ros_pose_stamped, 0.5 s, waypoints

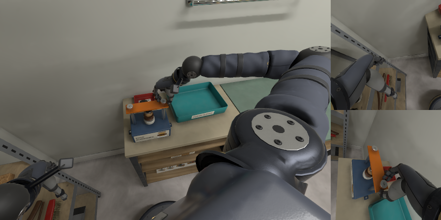R 440 -354 216, 0 0 -100, 94 34 0, 34, tips 15 22 124, 24 71 125, 6 71 125, -10 40 66, -21 39 59. L 421 118 201, 0 0 -100, -100 0 0, 96, tips 15 12 123, 21 -106 124, 4 -106 125, -13 -107 122, -28 -104 102. Base. Head -43 50. Camera 107 -55 684, 47 -44 -77, -68 -73 0
right_pose: {position: {x: 0.4404, y: -0.3539, z: 0.2160}, orientation: {x: 0.575, y: 0.818, z: -0.001, w: 0.000}}
right_gripper: {position: 0.0342}
right_thumb: {thumb_x: 0.0154, thumb_y: 0.0219, thumb_z: 0.1243}
right_index: {index_x: 0.0236, index_y: 0.0709, index_z: 0.1255}
right_middle: {middle_x: 0.0062, middle_y: 0.0713, middle_z: 0.1249}
right_ring: {ring_x: -0.0098, ring_y: 0.0400, ring_z: 0.0659}
right_little: {little_x: -0.0210, little_y: 0.0388, little_z: 0.0593}
left_pose: {position: {x: 0.4214, y: 0.1183, z: 0.2010}, orientation: {x: -0.707, y: 0.707, z: 0.001, w: 0.002}}
left_gripper: {position: 0.0960}
left_thumb: {thumb_x: 0.0151, thumb_y: 0.0120, thumb_z: 0.1231}
left_index: {index_x: 0.0211, index_y: -0.1057, index_z: 0.1242}
left_middle: {middle_x: 0.0040, middle_y: -0.1062, middle_z: 0.1253}
left_ring: {ring_x: -0.0125, ring_y: -0.1069, ring_z: 0.1215}
left_little: {little_x: -0.0281, little_y: -0.1044, little_z: 0.1022}
base: {forward: 0.0000, left: 0.0000, turn_left: 0.000}
head: {pan: -0.750, tilt: 0.876}

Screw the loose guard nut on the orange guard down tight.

right_pose: {position: {x: 0.4404, y: -0.3511, z: 0.2169}, orientation: {x: 0.575, y: 0.818, z: -0.002, w: 0.001}}
right_gripper: {position: 0.0348}
right_thumb: {thumb_x: 0.0161, thumb_y: 0.0223, thumb_z: 0.1244}
right_index: {index_x: 0.0236, index_y: 0.0721, index_z: 0.1247}
right_middle: {middle_x: 0.0063, middle_y: 0.0717, middle_z: 0.1251}
right_ring: {ring_x: -0.0098, ring_y: 0.0400, ring_z: 0.0661}
right_little: {little_x: -0.0207, little_y: 0.0388, little_z: 0.0593}
left_pose: {position: {x: 0.4207, y: 0.1204, z: 0.2009}, orientation: {x: -0.707, y: 0.707, z: 0.000, w: 0.001}}
